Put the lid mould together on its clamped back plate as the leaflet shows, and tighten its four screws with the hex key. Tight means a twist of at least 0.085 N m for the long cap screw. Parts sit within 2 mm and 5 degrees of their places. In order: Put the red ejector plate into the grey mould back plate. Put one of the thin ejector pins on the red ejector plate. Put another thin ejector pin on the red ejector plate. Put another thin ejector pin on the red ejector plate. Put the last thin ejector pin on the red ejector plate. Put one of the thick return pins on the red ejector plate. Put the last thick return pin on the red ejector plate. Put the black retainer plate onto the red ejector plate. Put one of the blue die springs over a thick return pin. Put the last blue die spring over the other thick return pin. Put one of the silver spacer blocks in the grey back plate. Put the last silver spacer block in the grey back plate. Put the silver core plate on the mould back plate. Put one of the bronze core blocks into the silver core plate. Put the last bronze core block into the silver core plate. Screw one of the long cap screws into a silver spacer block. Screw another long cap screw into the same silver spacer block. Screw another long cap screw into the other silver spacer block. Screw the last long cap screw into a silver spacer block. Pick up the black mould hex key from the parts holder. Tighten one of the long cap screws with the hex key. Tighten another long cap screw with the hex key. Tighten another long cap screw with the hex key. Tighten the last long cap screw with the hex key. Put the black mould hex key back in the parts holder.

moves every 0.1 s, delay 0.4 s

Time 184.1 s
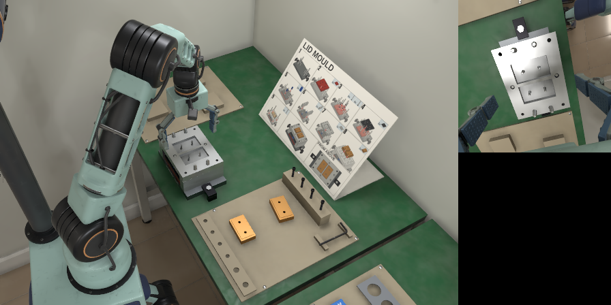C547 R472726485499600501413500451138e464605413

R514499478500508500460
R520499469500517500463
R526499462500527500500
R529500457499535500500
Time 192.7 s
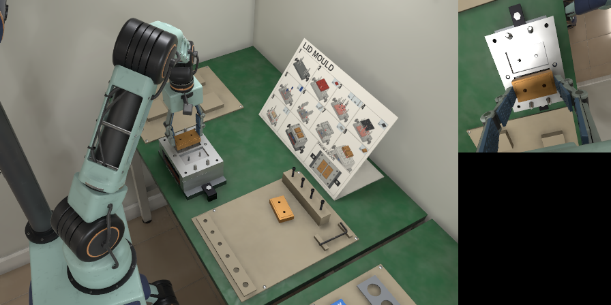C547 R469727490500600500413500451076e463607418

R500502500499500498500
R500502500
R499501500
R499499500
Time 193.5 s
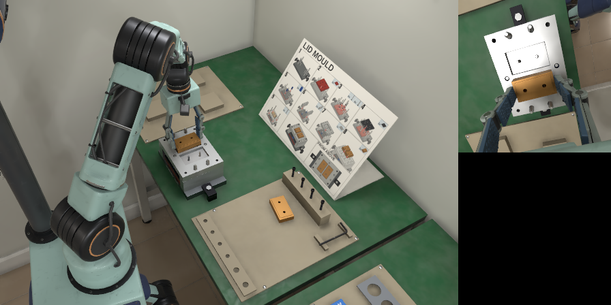C547 R468731491505600497413503451076e462609422

R500501499501500501500
R501503499500500501500
R501504500
R500503500
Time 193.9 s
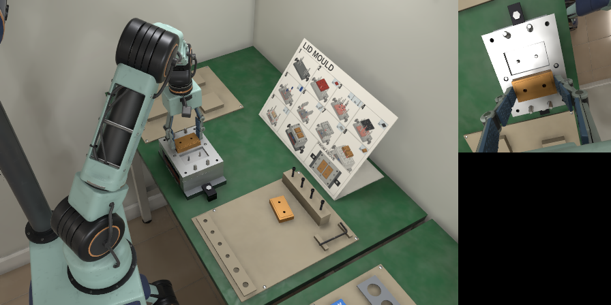C547 R468731491502600499413501451076e463609421

R500502500
R500502499
R500503499
R500499500
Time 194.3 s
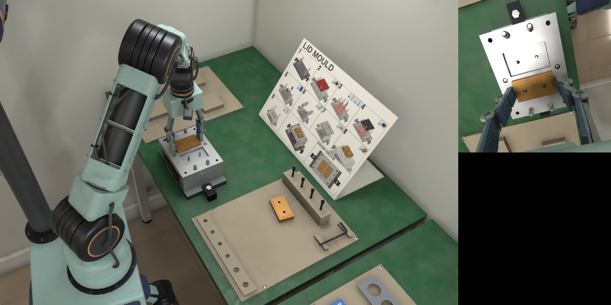C547 R469733491500600499413500451076e465610421

hold
hold
hold
hold
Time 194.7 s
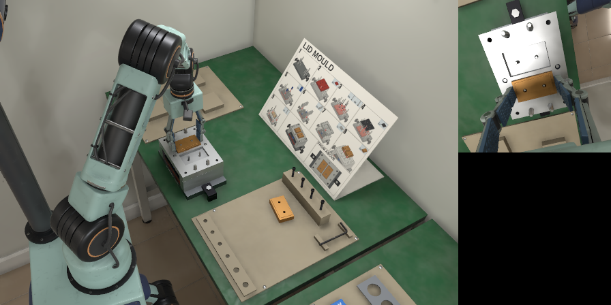C547 R469733491500600500413500451076e465610421

hold
R500500500500500500514
hold
hold
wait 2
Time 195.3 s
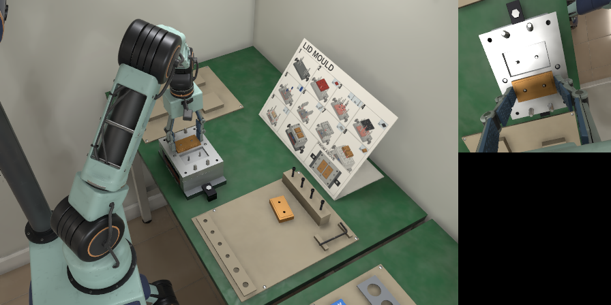C547 R469733491501600499413500451076e464610421

R500494500
R501488499
R505484496
R512485492500502500500
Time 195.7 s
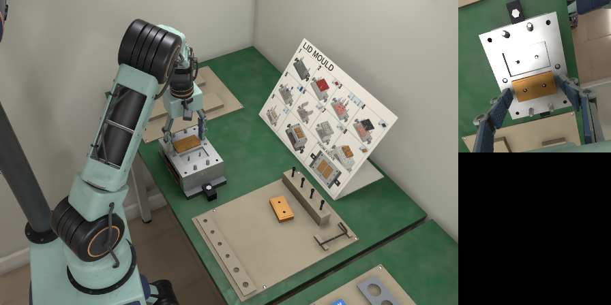C547 R469733491501600499413500451090e464610421

R524488484500509500500
R535494477499517501500
R542497473500526501500
R546500470500533500500
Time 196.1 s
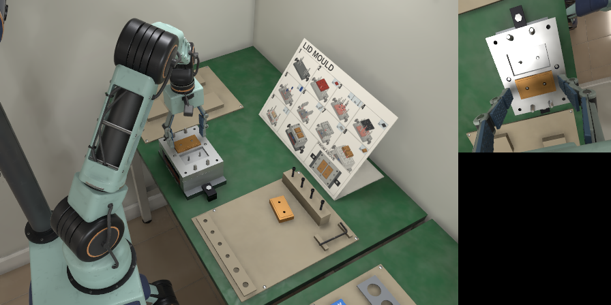C547 R470728490501600500413500451090e464608419

R545500469500535499500
R545500470500535500500
R546500470500536500500
R545500470499535500500
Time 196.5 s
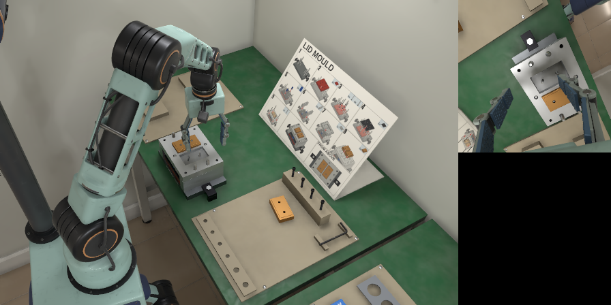C547 R486725479500600500402500481090e465605412

R545500470499535499500
R547500470500536499500
R546501470500535499500
R545503470500534499500
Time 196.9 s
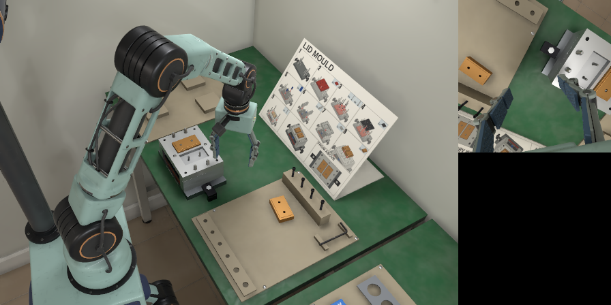C547 R506725466499600500406499534090e467604406

R538508474500530499500
R531515479499525499500
R520525487499517499500
R509532494500510499500
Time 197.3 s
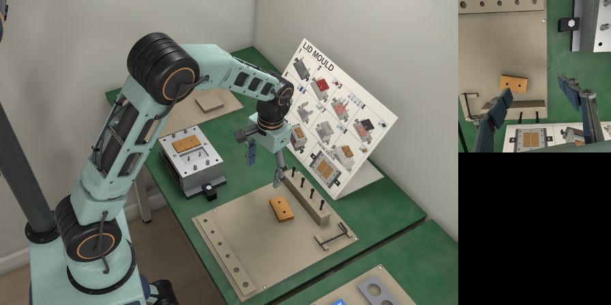C547 R527725453499600501437499578090e472606404

R502532498
R500529500
R499521500
R499513500500500500500
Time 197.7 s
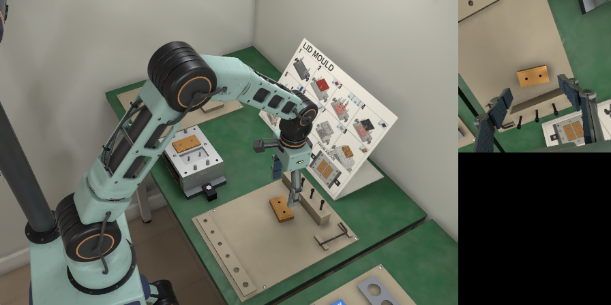C547 R538734445500600500466500594090e479611405

R500505500
hold
hold
hold
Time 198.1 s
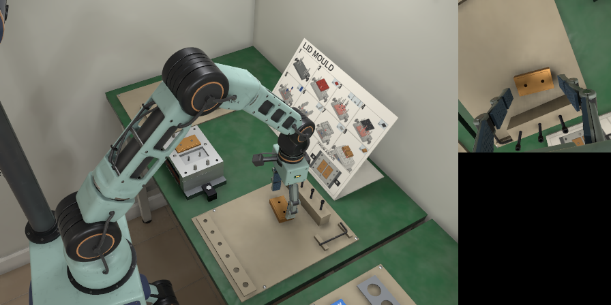C547 R539745445500600501468500595090e484616408

R500505499
R500509499
R500511499
R500509500
hold
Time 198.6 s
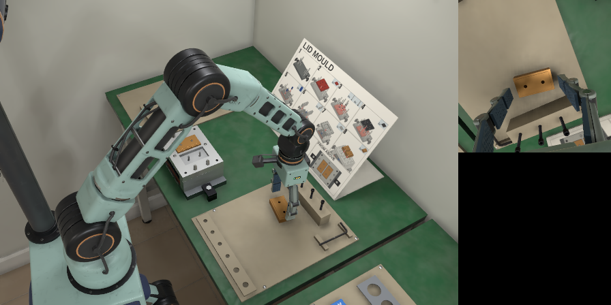C547 R539746445500600501468500595090e485616408

hold
hold
R499500500500500500472
hold
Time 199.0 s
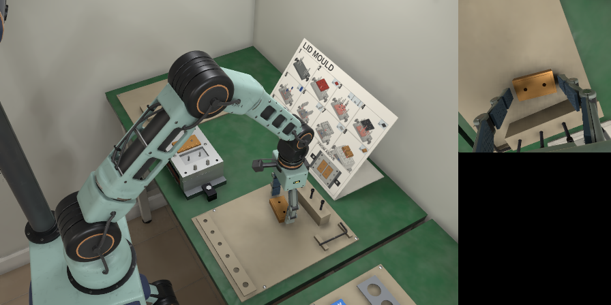C547 R539750444500600501468499595090e487618409

hold
hold
hold
hold
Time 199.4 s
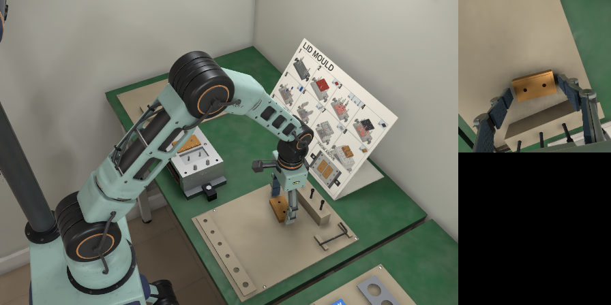C547 R539750444500600501468500595089e487618409

R501497500
R501492500
R501482501
R500471501
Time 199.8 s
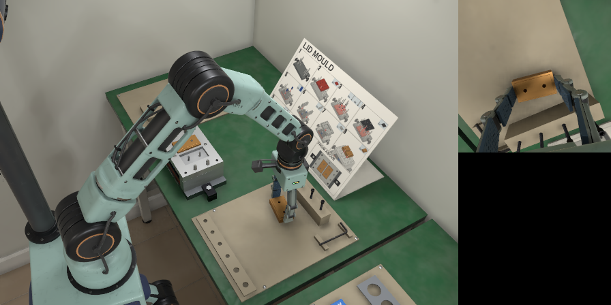C547 R538750444500600501468500595076e487618409

R500461500
R500455500
R499457501500498500500
R498465502500496500500
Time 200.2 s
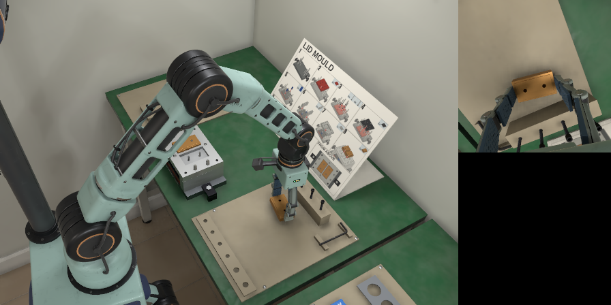C547 R539747445500600501468500595076e486617408

R493475505500492500500
R484485509500487500500
R477491512500483500500
R477495512500481500500
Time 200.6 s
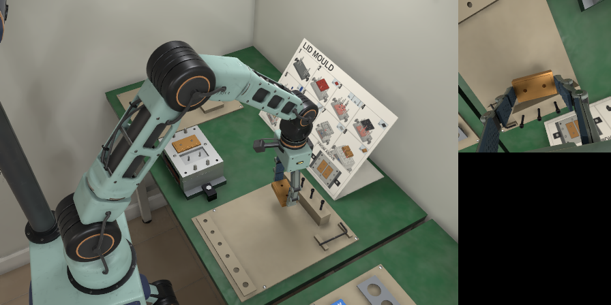C547 R538729445500600501467500594076e478610404

R478497512500481501500
R478498512500482501500
R477498512500482500500
R478498512500481500500
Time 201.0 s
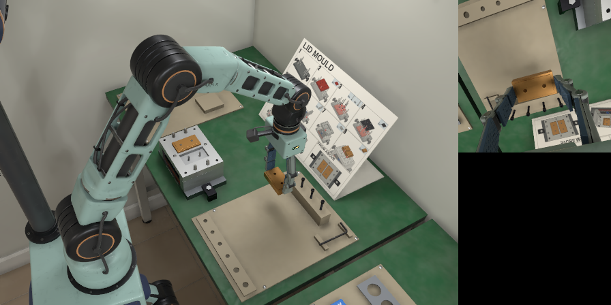C547 R532722448501600501451500587076e473606402

R478499512500481500500
R479499512500482500500
R478498512500482501500
R478498512500482501500
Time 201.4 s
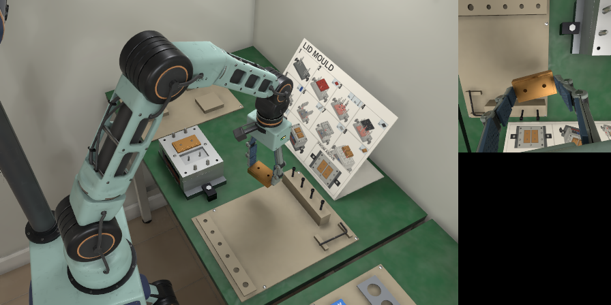C547 R523722453500600501428500570076e469604402

R478499511501482500500
R478498512501481500500
R478498512500481500500
R478499512500482500500
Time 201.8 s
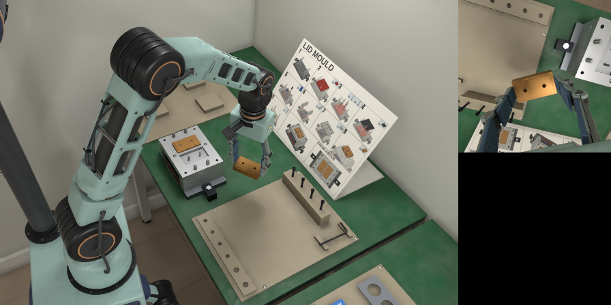C547 R513722459500600500411500546076e466603403

R478499512500482501500
R478498512500481501500
R478498512501481500500
R478498512501482500500
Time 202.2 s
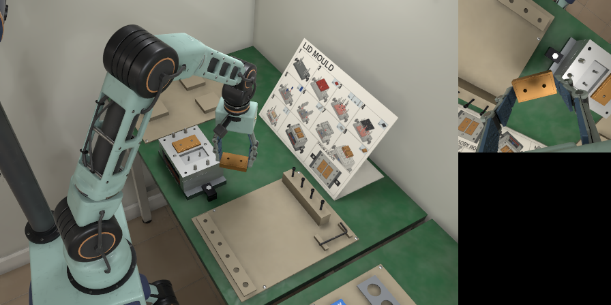C547 R503722464500600501402500520076e464602403

R478498512500482500500
R479499512500482500500
R477500513500482501500
R474501513500483501500
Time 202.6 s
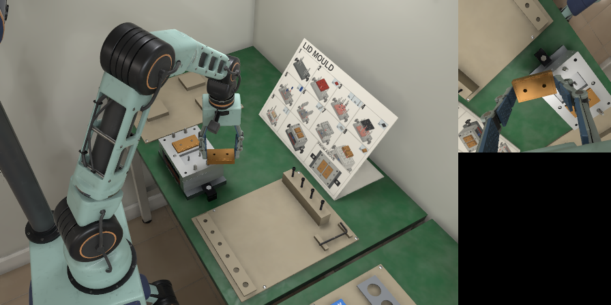C547 R494722469500600501400500491076e462601404

R475504513501486500500
R480508510501492500500
R487509507
R495508503500499500500
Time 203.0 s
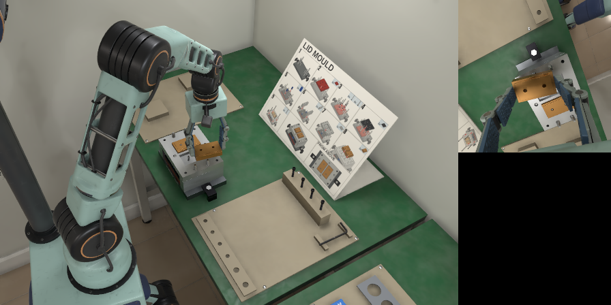C547 R484722474499600500407500464076e461602406

R499505500
R500502499
hold
hold
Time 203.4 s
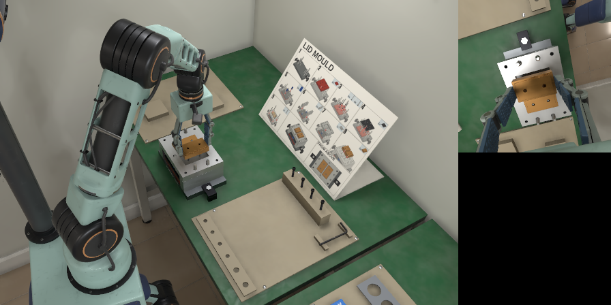C547 R475725479499600501412500452076e461603410

hold
hold
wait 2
R500499500499500499500
R501500500498500498500
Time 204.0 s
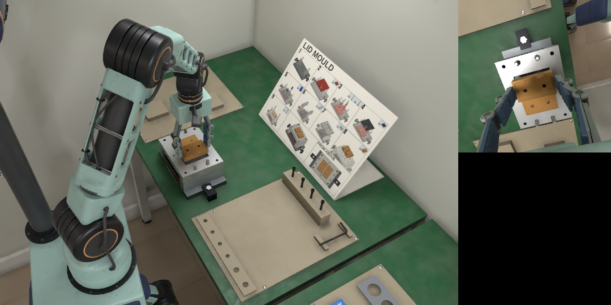C547 R475727479500600501413500451076e462603410

R501501500498500498500
R500503500499500498500
R500503500499500498500
R500503500499500498500
R500502500499500498500
R499502500
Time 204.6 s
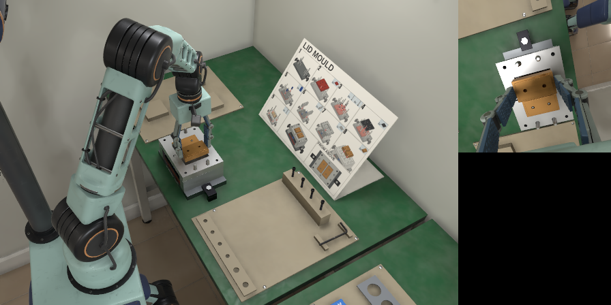C547 R475728479502600499413501451076e462604412

R499501500
R499500500
R498499500500500501500
R499499500501500502500
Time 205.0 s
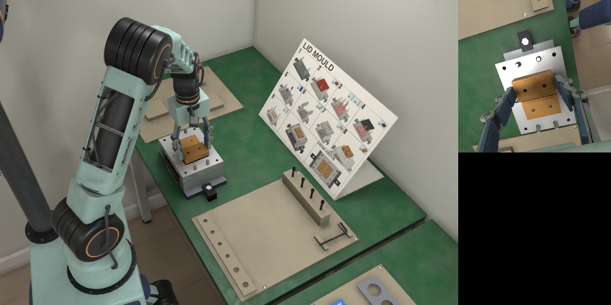C547 R475730479505600497413503451076e461605414

R500500499502500503500
R500501499
R500501499501500501500
R500502499500500501500
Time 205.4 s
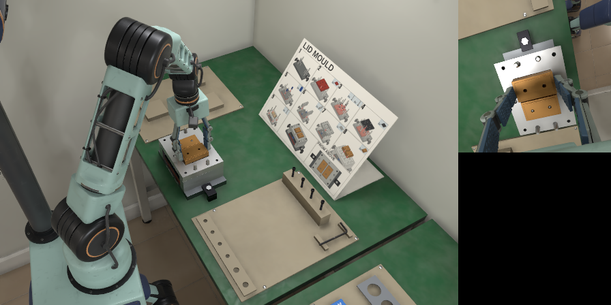C547 R475730479505600497413503451076e461605414

R501503499
R501503500
R500503500
R500502500
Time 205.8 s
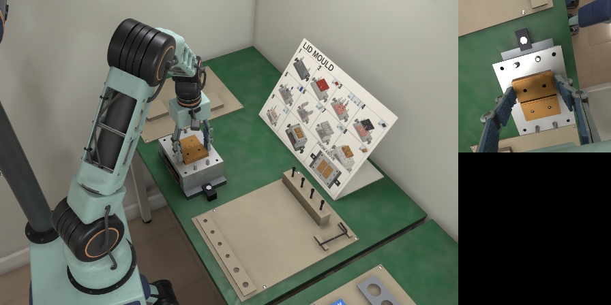C547 R475731479502600499413501451076e463605413

R500502499
R500503500
R500499500
hold
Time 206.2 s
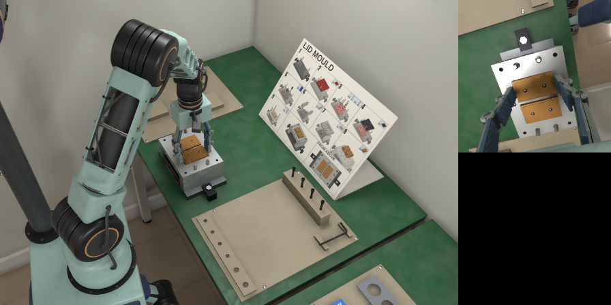C547 R475733479501600499413501451076e464606414

hold
hold
hold
hold
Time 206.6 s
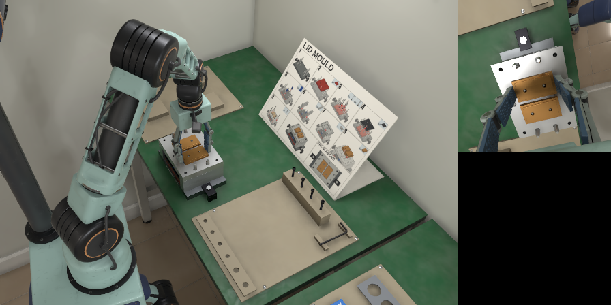C547 R475733479501600499413501451076e464606414

R500500500500500500514
hold
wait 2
R500498500
R500495500
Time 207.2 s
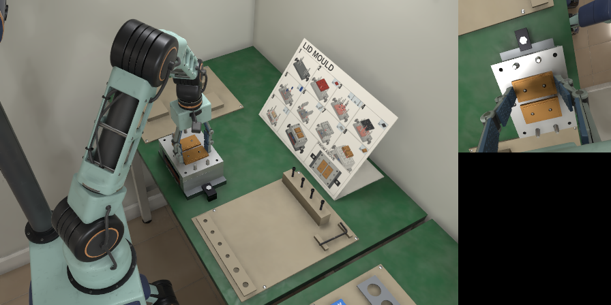C547 R475733479501600499413501451078e464606414

R500490500
R500485500
R500486500
R500490500
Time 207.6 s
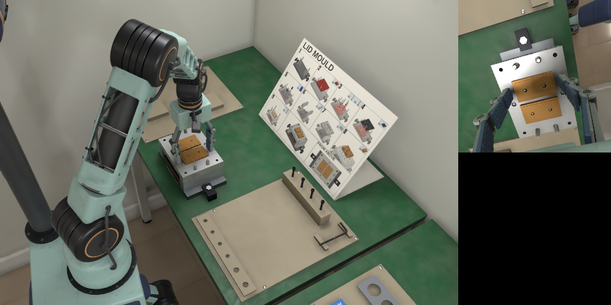C547 R475733479501600499413501451090e463606414

R500494500
hold
hold
hold
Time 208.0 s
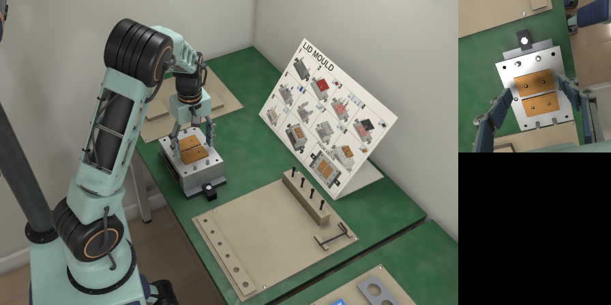C547 R475727479501600499413501451090e462604412

R505498500500500500460
R511496498500499500460
R523496496500495500460
R534497495500490500460
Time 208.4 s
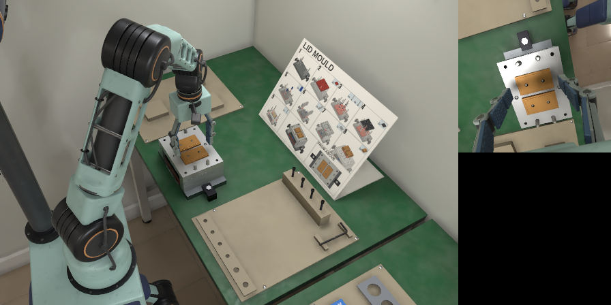C547 R475726479501600499413501451090e461603411

R544499494500483501460
R550500493501476501466
R552501492501473500500
R552500493501472499500
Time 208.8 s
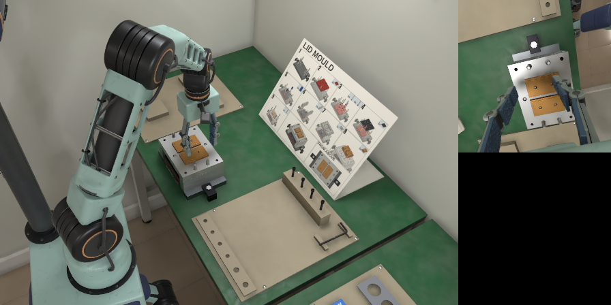C547 R482724478501600499416501446063e463603410

R553500493500472500500
R553501492500472500500
R553501492501472500500
R551501493501473500500
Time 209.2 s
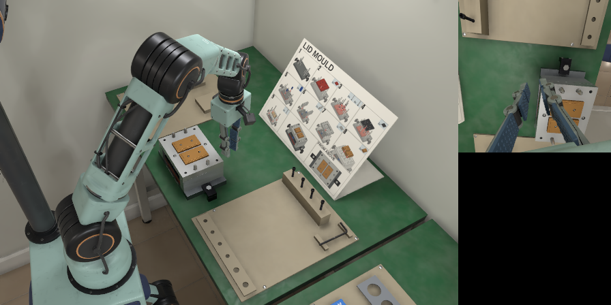C547 R504724475500600500440500420022e473608407

R548502494501475499500
R544504494501479499500
R534508495501487499500
R525512496500494499500
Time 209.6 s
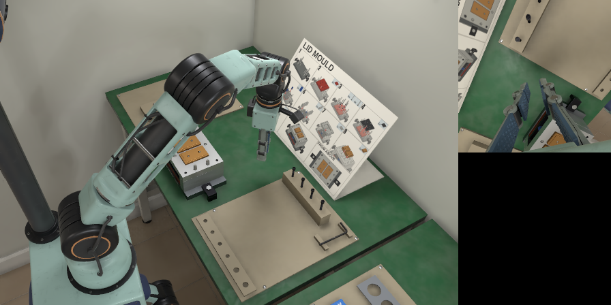C547 R527724472500600500478500402022e487615403

R514512498500498499500
R505508500
R502504500
hold
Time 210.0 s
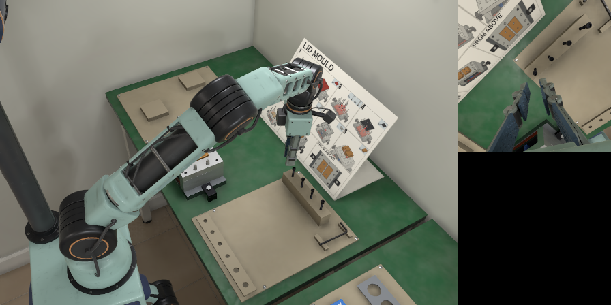C547 R545727469500600501504501400022e497625401

hold
hold
R500505498500499500500
R500510497
